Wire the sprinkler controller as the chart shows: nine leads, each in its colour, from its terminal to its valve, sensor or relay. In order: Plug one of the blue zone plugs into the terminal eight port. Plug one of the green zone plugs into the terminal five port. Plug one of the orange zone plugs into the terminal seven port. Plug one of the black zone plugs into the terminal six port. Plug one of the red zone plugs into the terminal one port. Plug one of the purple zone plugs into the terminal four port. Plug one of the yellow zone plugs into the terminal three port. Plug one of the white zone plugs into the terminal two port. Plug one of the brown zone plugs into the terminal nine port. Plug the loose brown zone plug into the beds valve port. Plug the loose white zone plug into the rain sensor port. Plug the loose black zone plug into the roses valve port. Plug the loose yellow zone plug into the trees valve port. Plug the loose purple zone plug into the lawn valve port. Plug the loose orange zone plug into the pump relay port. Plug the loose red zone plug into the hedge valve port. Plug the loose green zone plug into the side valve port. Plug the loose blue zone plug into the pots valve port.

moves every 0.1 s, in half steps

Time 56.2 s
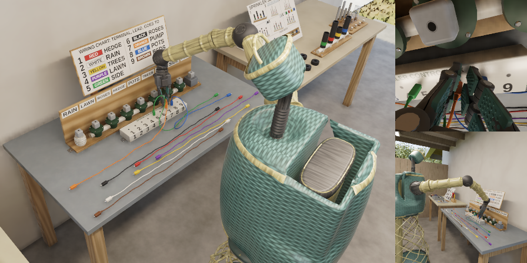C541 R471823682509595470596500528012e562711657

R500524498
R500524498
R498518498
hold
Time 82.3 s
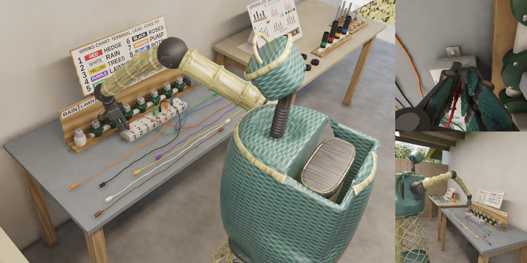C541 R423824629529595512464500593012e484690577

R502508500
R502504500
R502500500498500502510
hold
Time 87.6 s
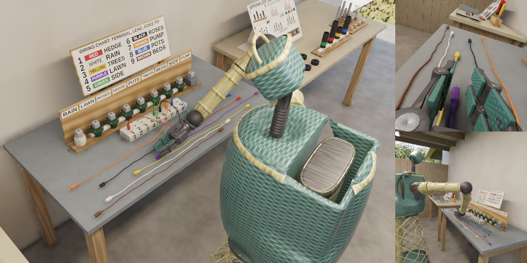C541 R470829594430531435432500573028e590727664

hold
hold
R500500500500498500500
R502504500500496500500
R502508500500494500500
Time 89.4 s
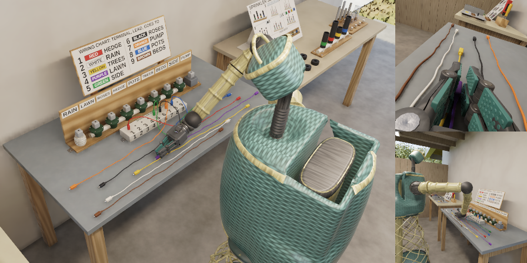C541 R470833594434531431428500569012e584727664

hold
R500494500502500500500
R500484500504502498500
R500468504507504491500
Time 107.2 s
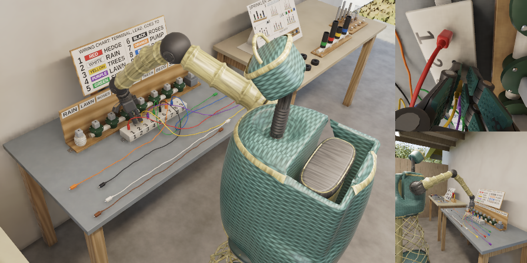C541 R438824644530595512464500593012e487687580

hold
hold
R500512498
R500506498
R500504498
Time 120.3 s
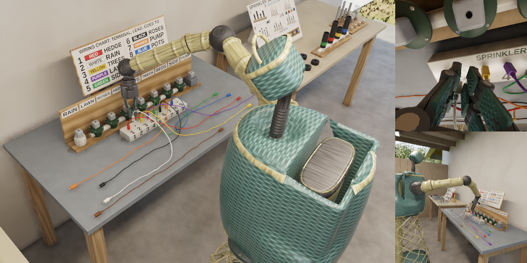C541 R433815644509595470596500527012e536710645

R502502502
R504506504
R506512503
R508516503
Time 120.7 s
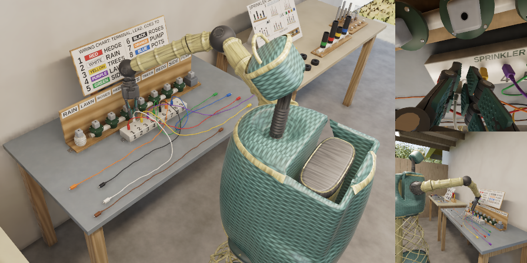C541 R434817644509595470596500528012e536710646

R506520503e505518508
R504520502e505520508
R504522500498500500500e496514502
R500518500e496510500
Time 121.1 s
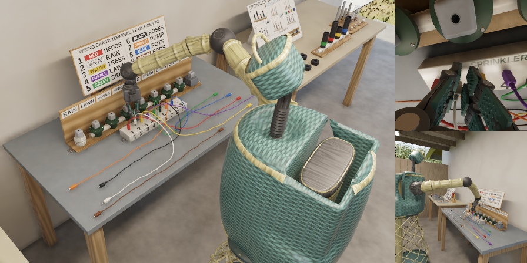C541 R435821645509595469596500528012e537713647

R500516498
R500520500
R500522500
R500524500502500500500
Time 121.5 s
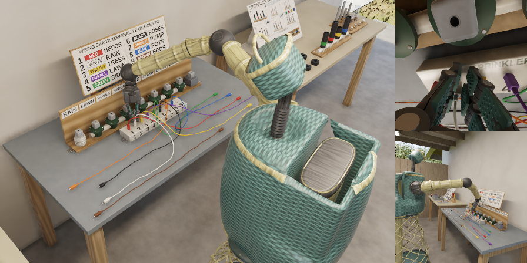C541 R435823645509594468596500528012e536715647

R500524500
R500518498
hold
R500518498
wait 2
R500512498
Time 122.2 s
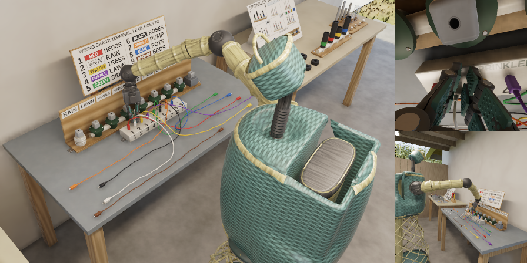C541 R435824645509595469596500528012e535716647

R500506498
R500504498
R500502498502500500510
hold
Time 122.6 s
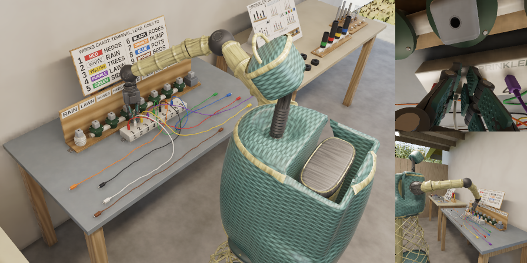C541 R435824645509595469596500528012e535715646

R502500500
hold
hold
hold
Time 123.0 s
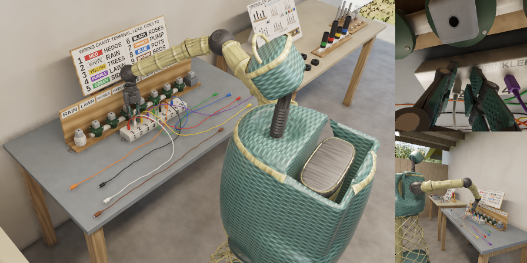C541 R435824645509595470596500528022e535715647

hold
R498490504
R497476508
R496454517
R494436523502502502500
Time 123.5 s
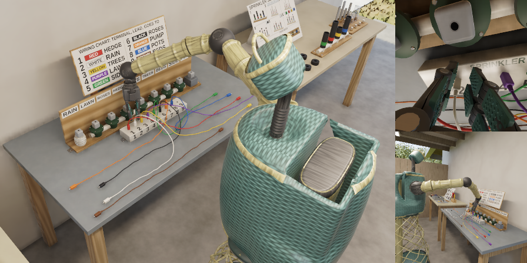C541 R434819647509595470596500528022e536713646

R499420528508504503500e520456500
R509416527514508503500e532444501
R524422522520514504500
R540434516525516506500
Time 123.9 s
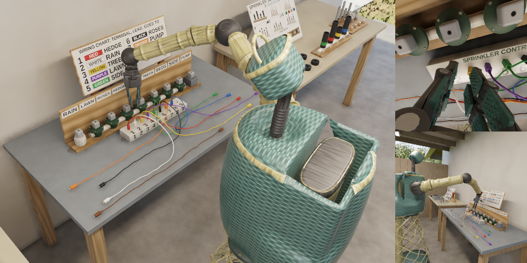C541 R436802653505598479598500521022e543701647

R557448510529518505500
R569462503530520503500
R578476498530520503500
R584486498530520501503e556424480
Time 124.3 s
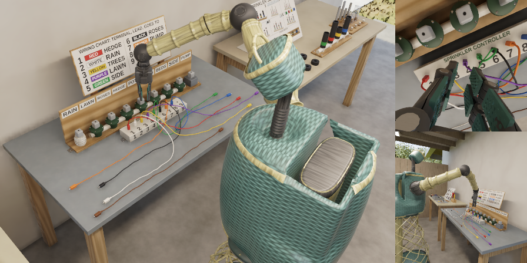C541 R450794654499600500600501507022e557682644

R588492495530520499500e546428473
R586498493532520497500e531426465
R586502491532520497500
R585506489532520495500
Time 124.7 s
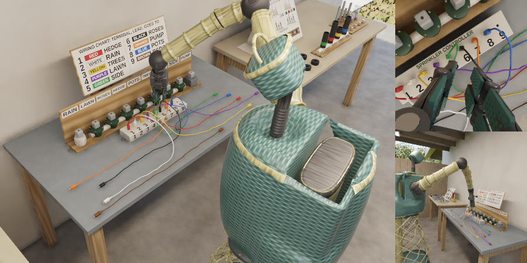C541 R469794653501597523600501492025e565666638

R585510489532520495500
R583512490531520493500e475448448
R583516490531522491500e465460451
R583520490531522491500e453468452
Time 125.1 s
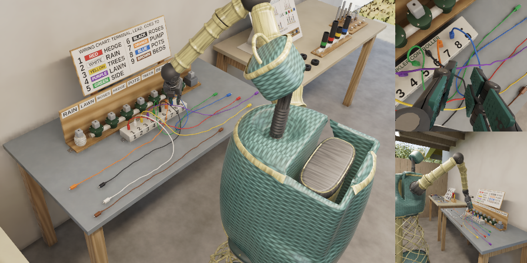C541 R488796651509589544597501477025e561654627

R581522488529520489500e443478453
R581522488529520487500e435488456
R579524486531522487500e428502461
R579528488531522487503e422514468
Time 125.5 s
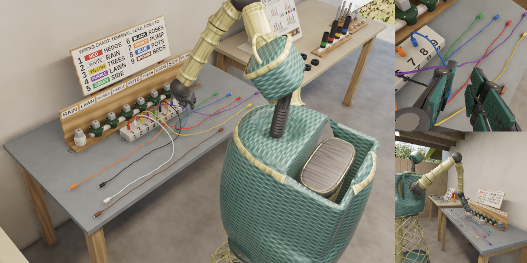C541 R504800649521579558594500465025e549651618

R579532488529520485503e417526474
R577534488528520483500e413538478
R577538486528522483500e410552483
R573540487528522481500e408564487
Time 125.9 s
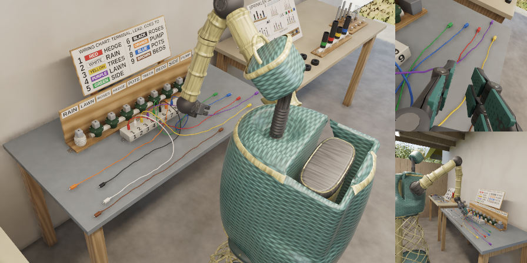C541 R523808646540560569586501449028e533658613

R571546487526520481500e409576493
R567550487526520481500e411590499
R559554490524520481500e420598502
R549556491520518482500e430598505
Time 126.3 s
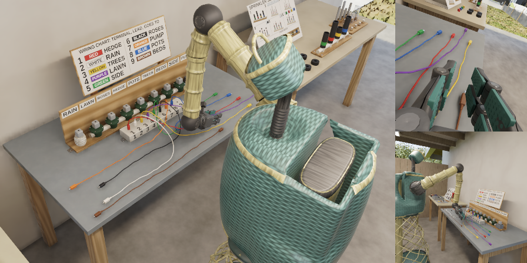C541 R538818643557541571578501437028e515676613

R535552492513512487500e448586507
R523544494509508491500e465566508
R512530497
R504518498
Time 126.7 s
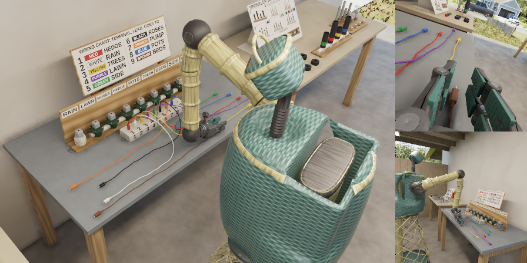C541 R543828642564531570573500432028e507690614

hold
hold
R498500500
R500500500
hold
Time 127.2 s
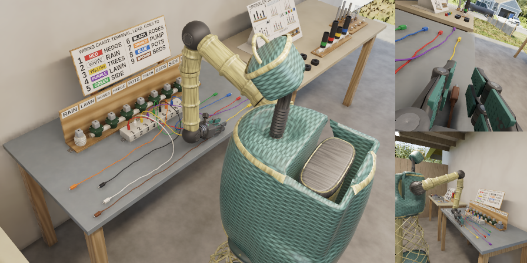C541 R543829643564531570574500432028e506691614

R500502500500502498500
R500506502
R498512502500502500500
R500514500
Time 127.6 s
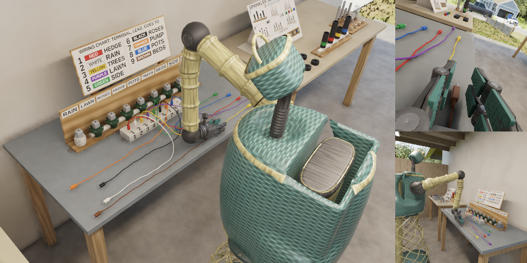C541 R543830643565531569573500432028e506693615

R500514500
R500514500
R498510500
R498506500
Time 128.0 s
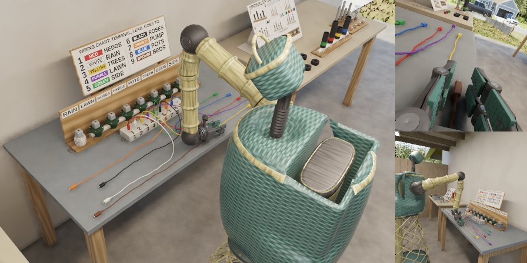C541 R543833643566531569573500431028e505696615

hold
hold
R500500498500502500472
hold
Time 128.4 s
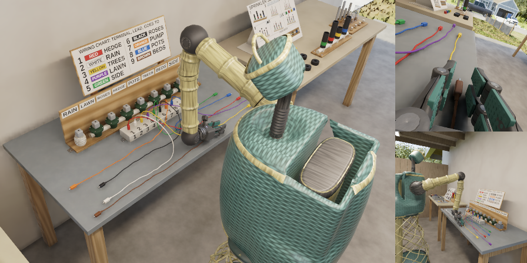C541 R543833643566531569572500431028e505696615

R500500500500500500500
Re505500506
hold
hold
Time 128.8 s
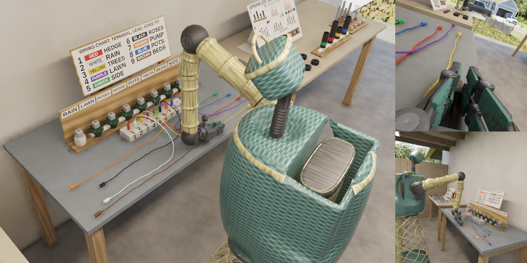C541 R543833643566531569572500431012e505696616

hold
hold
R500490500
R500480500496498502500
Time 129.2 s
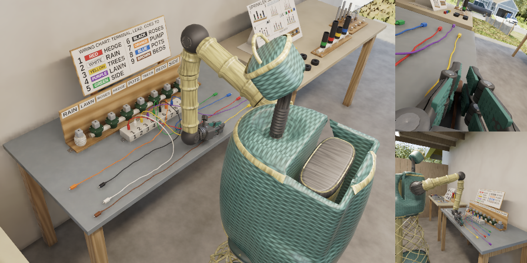C541 R543832643566531569572500431012e505695616

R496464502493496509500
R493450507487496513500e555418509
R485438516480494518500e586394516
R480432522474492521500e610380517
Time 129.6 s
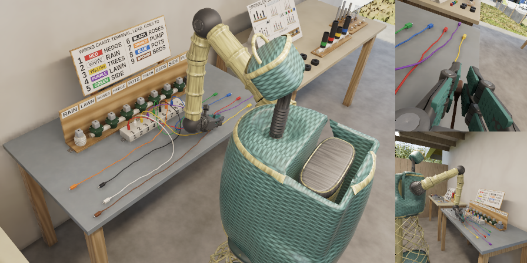C541 R541823645560543567575500434013e517679617

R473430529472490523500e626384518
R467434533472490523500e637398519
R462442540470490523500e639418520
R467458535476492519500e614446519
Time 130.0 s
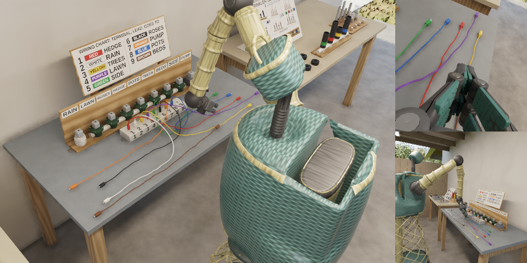C541 R533808653544568558580500440000e545657621

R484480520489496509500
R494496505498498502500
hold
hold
